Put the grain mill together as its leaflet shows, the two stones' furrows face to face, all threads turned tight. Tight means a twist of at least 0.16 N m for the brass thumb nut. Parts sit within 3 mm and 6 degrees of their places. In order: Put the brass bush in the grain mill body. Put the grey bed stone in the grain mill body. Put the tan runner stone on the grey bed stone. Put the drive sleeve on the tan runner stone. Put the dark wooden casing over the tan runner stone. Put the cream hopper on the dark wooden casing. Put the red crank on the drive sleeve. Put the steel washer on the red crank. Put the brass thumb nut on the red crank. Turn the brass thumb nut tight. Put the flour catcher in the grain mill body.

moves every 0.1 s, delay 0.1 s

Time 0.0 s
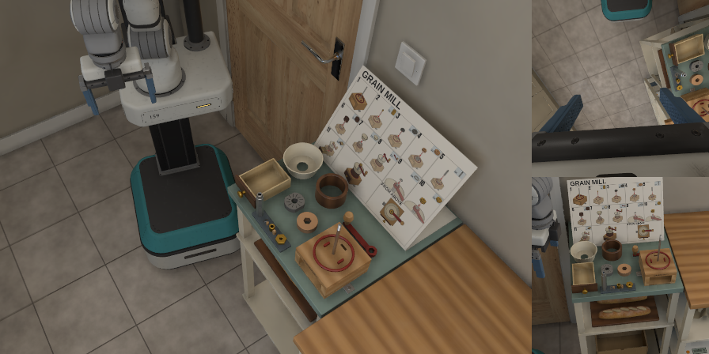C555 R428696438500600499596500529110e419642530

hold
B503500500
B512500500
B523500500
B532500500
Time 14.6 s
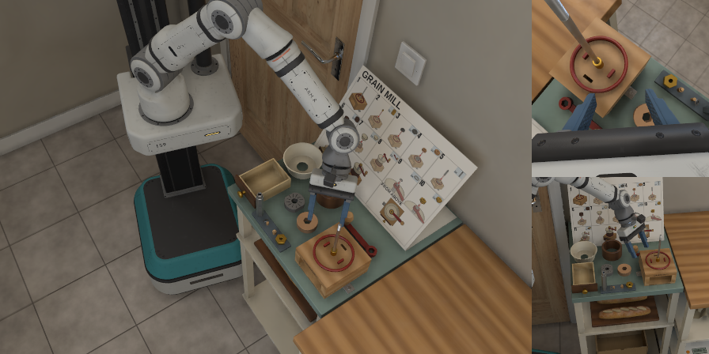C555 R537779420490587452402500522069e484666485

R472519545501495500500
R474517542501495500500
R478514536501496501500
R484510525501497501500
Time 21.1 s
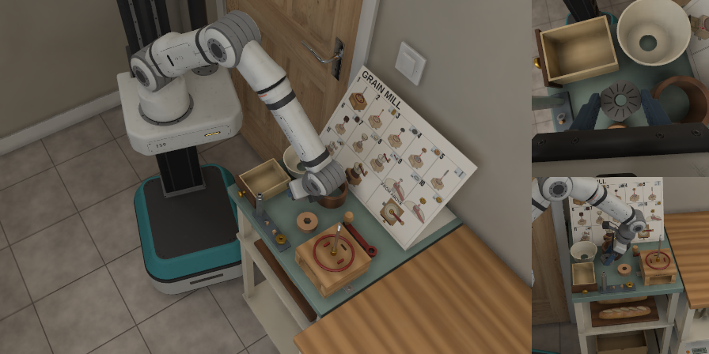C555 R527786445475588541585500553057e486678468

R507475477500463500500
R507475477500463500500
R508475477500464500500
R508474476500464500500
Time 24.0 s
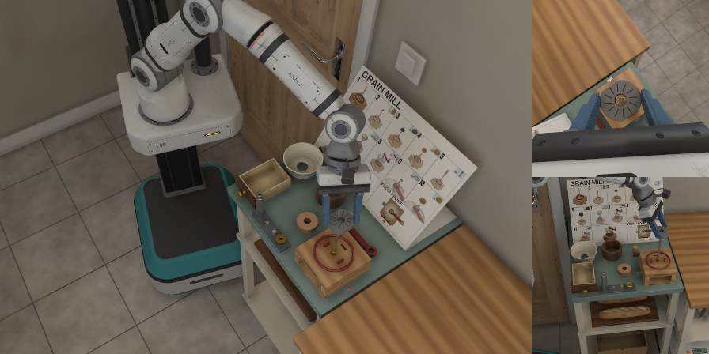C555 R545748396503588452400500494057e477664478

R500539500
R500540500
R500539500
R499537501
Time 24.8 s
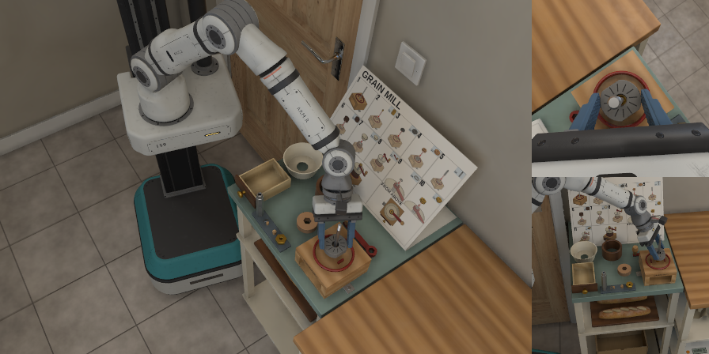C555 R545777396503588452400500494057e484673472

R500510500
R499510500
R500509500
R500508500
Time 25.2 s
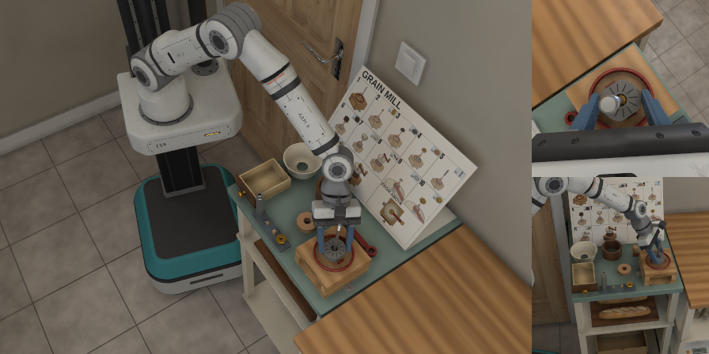C555 R545781396503588452400500494057e486675471

R500505501
hold
hold
R500500500
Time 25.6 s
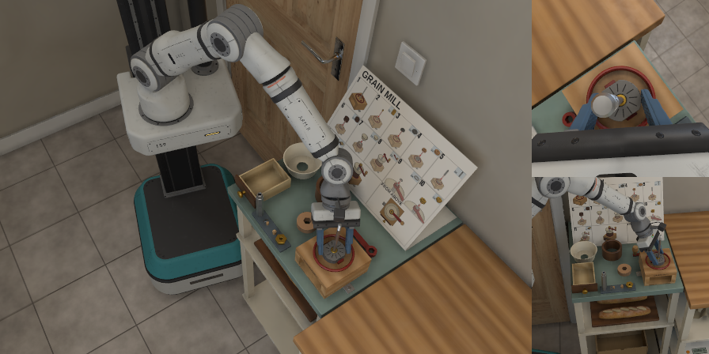C555 R545783396503587452400500494057e486675471

hold
hold
hold
R500500500500500500513
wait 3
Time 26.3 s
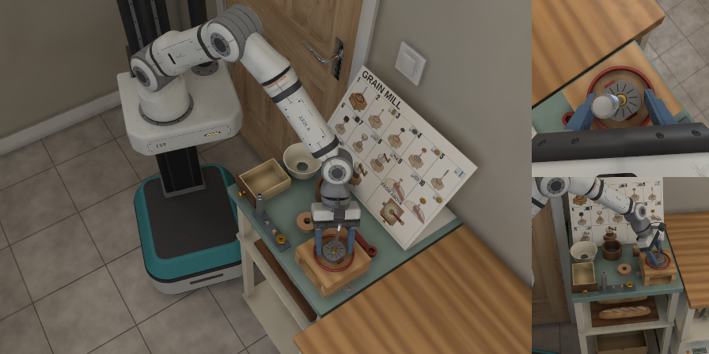C555 R545783396503587452400500494070e486675471

R500499500
R500495500
R499490501
R496486509500502500500
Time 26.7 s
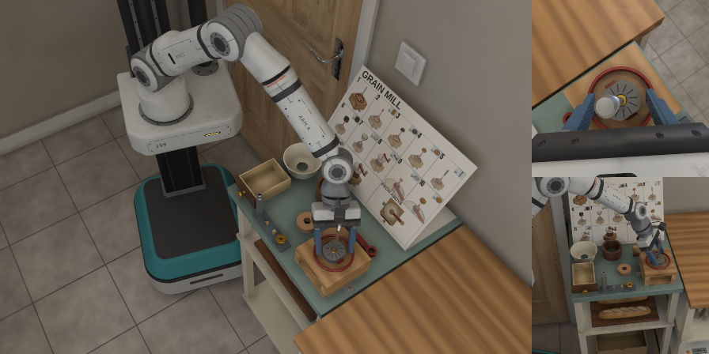C555 R545781396503587452400500494070e485674471

R492483519500505500500
R485488532501509500500
R480497543501513500500
R478505548501514501500
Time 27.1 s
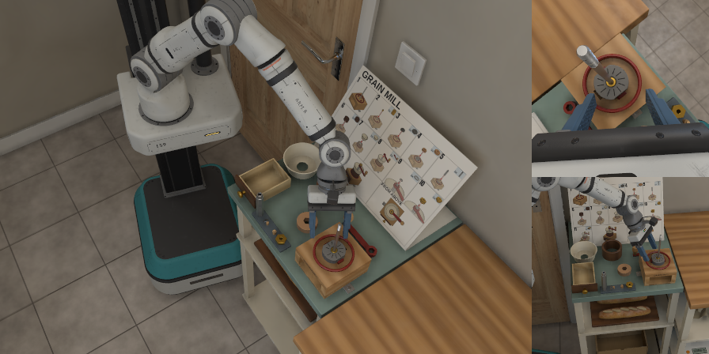C555 R539777409498588452400501507070e482667479

R479510548501514501500
R482518540501512500500
R486527529500509500500
R492527516
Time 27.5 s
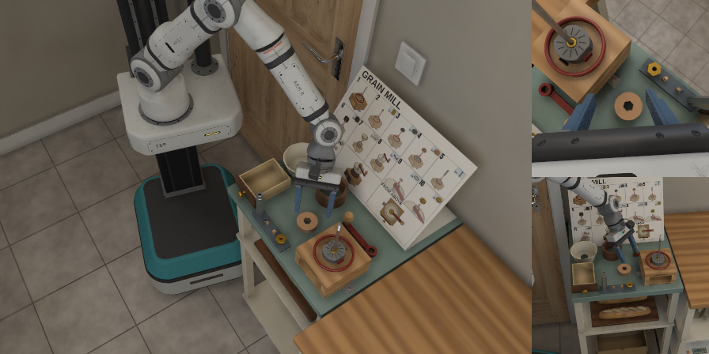C555 R531784426489588454403501524070e483665485

R497519506501502501500
R499509502
hold
R500501500
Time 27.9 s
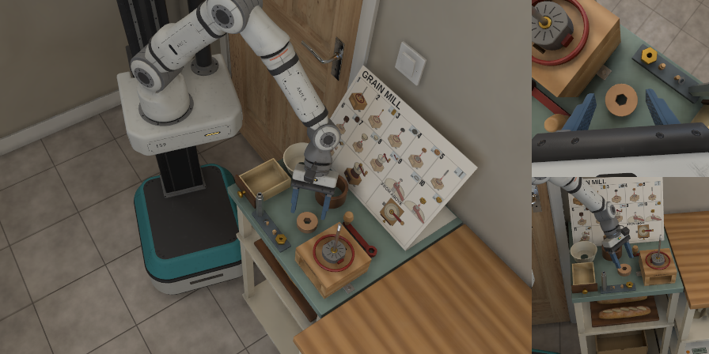C555 R531789427488588455403500525070e486667484

hold
hold
R500502500
R500506500
R500512500
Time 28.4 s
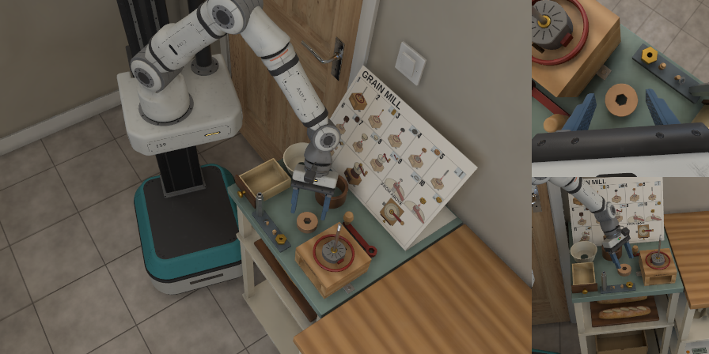C555 R531790427488588455403500525070e486668484

R500516500
R500517500
R500516500500501499500
R500513500
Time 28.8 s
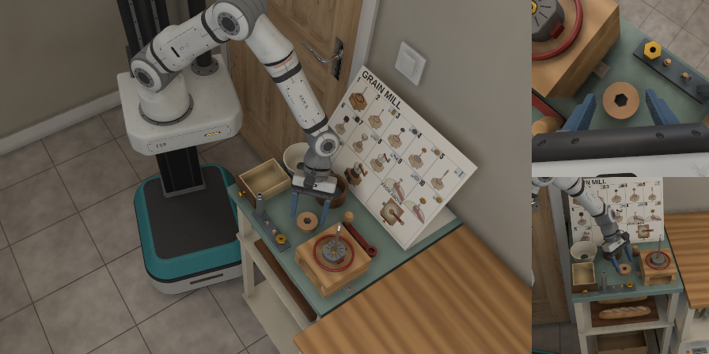C555 R531797427488588455403500525070e490672482

R500510500500500500500
R500506500
hold
hold
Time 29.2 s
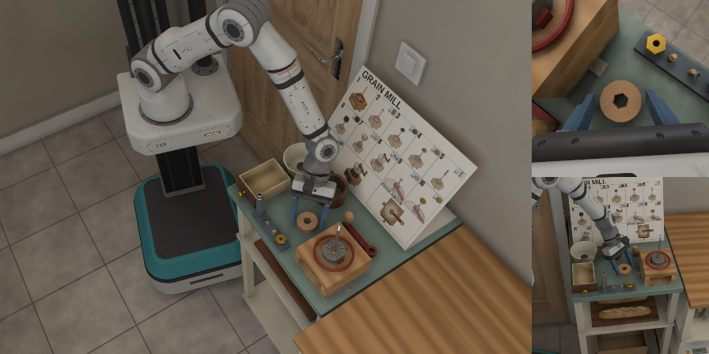C555 R531801427488588455403500526070e491674481

hold
R500500500500500500460
R500500500500500500460
R500500500500500500460
R500499500500500500460
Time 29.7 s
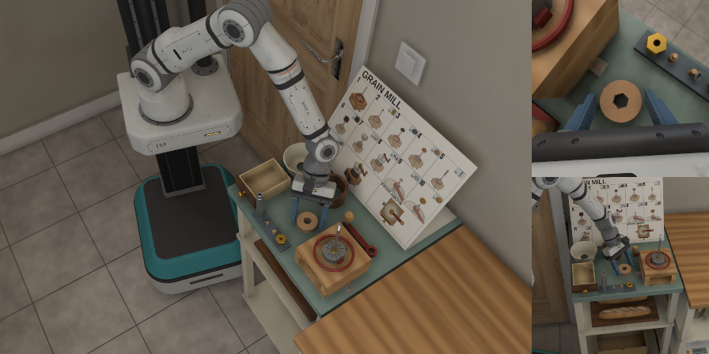C555 R531801427488588455403500526059e491674481

R500499500500500500460
R500500500500500500490
R500497500500500500490
R500492500500500500490
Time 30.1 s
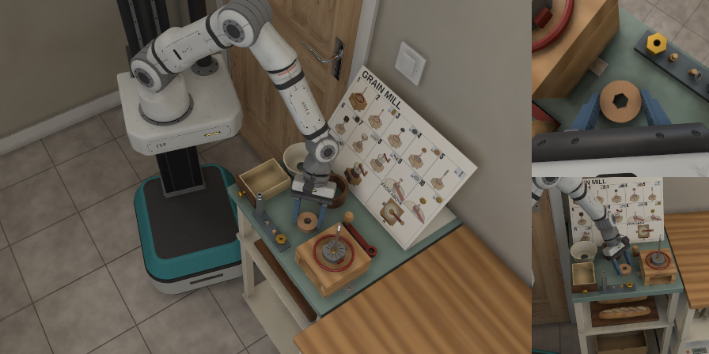C555 R531800427488588455403500526056e491674481

R500483500
R500470500
R500458499
R501450498
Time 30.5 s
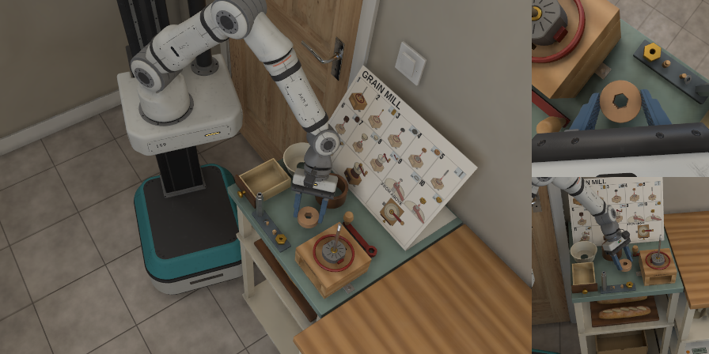C555 R531789427488588455403500526056e485667484

R503447494500499500500
R504447490500498500500
R505448487500498500500
R508450482500498500500
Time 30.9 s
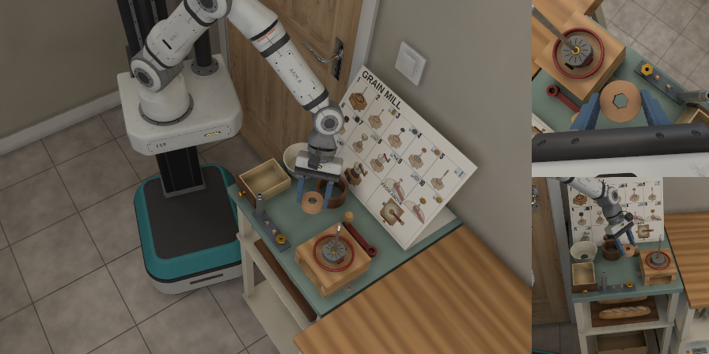C555 R532766423489589455403500523056e476659488

R511453476500497500500
R513457471499495500500
R515461466499494500500
R517464463500494500500
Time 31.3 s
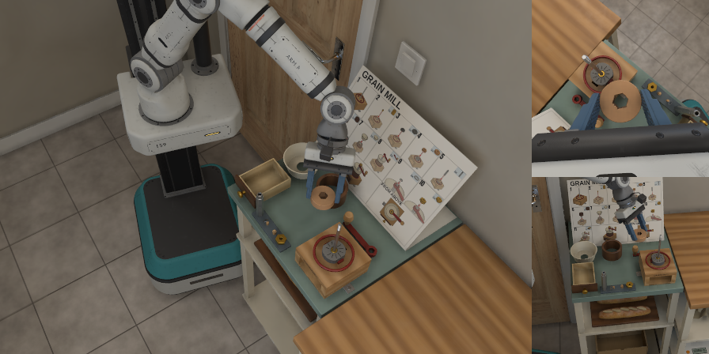C555 R538747411492588454401500517056e473658486

R517473462500494500500
R515490466499495500500
R511504474499496500500
R507512486
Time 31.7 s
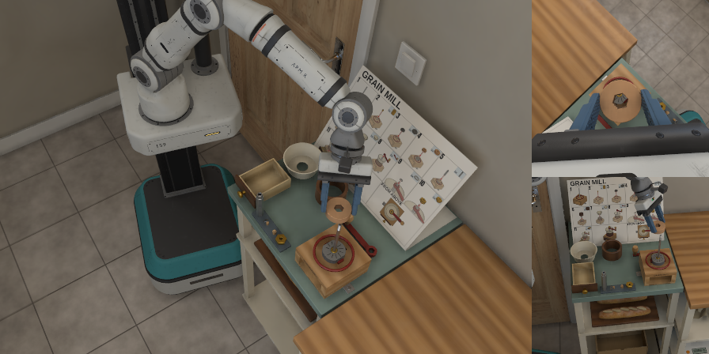C555 R544741397495589454400500510056e477663479

R502511496
R499506501
hold
R500499500
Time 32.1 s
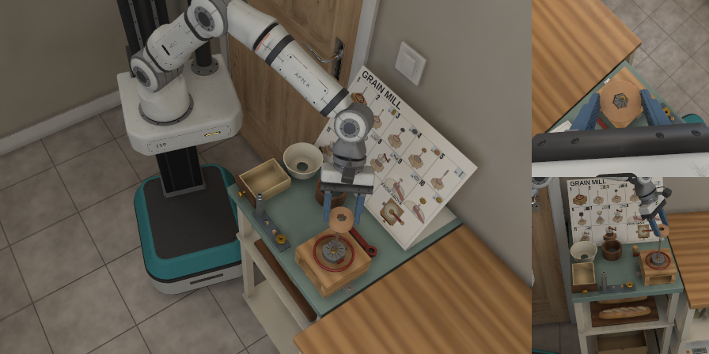C555 R545745396496588453400500509056e478665478

hold
R500502500
R500507500
R500516500
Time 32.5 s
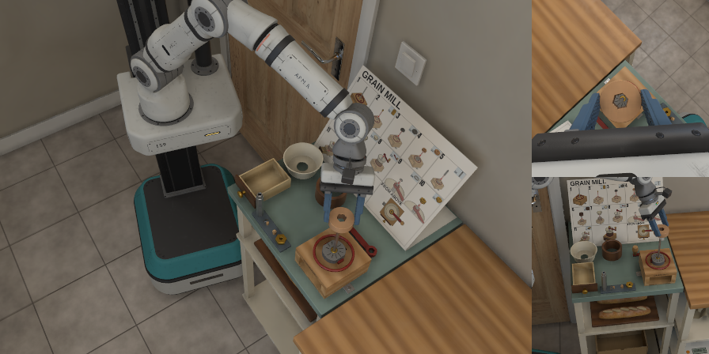C555 R545746396496588453400500509056e478665478

R500527500
R500535500
R500539501
R500540501
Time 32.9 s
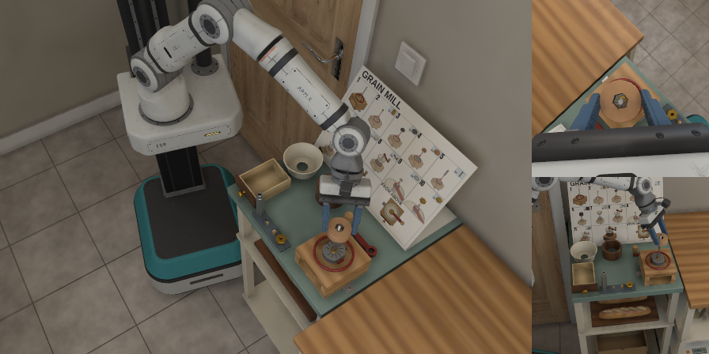C555 R545760396496588453400500509056e482669475

R500539501
R499535501
R499526501
R500517500500499500500
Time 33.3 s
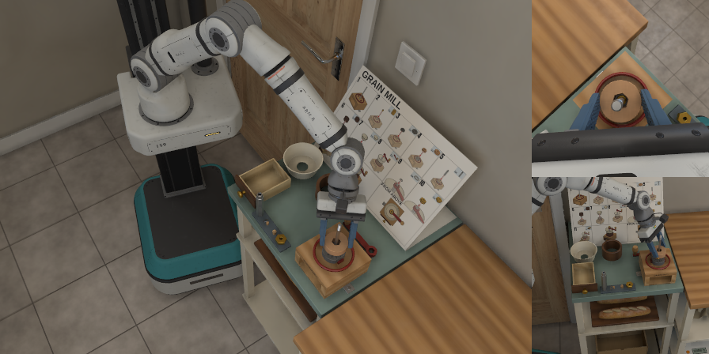C555 R545775396496588453400500509056e486674472

R500511500
R499508500
hold
R500500501
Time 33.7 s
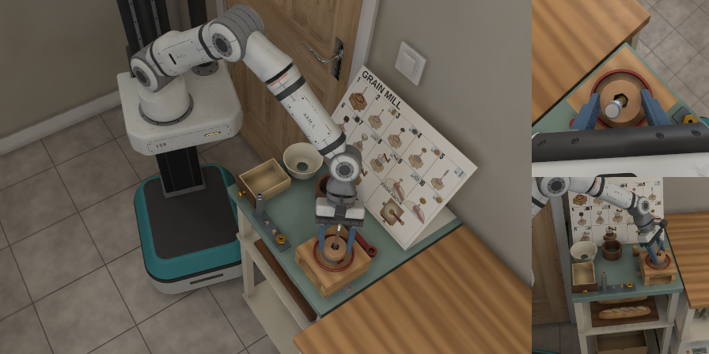C555 R545779396496588453400500508056e487676471

hold
hold
hold
R500501500500500500514
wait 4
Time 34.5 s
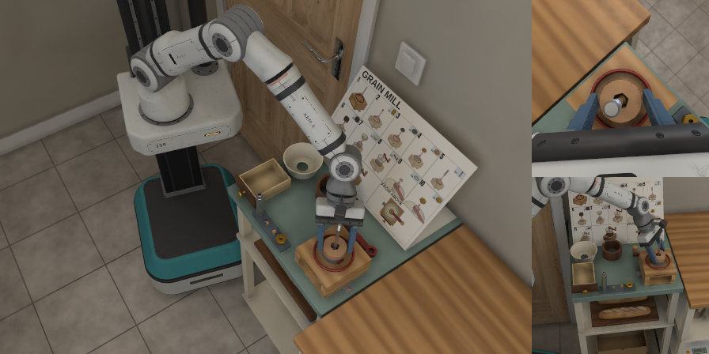C555 R545779396496588453400500508070e487676471

hold
R500497500
R500491500
R500484505
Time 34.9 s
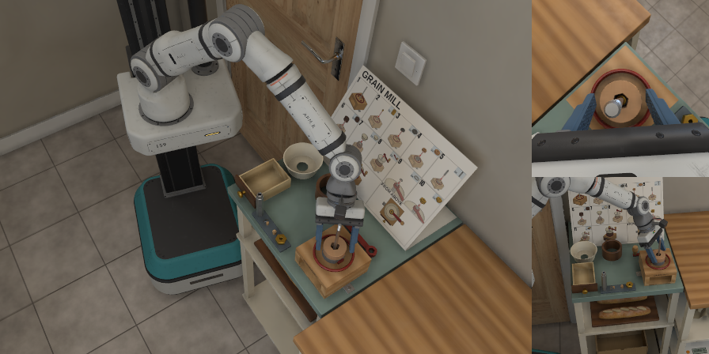C555 R545777396496588453400500508070e486675471

R500478516
R495477527500502500500
R480483534501505500500
R465491535501508500500
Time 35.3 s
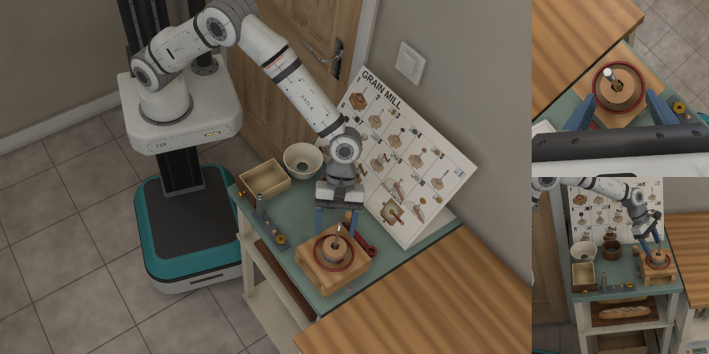C555 R541769406495588454401500512070e481667479

R457497532501510500500
R454501530502511500500
R453502529502511500500
R452501529502511500500
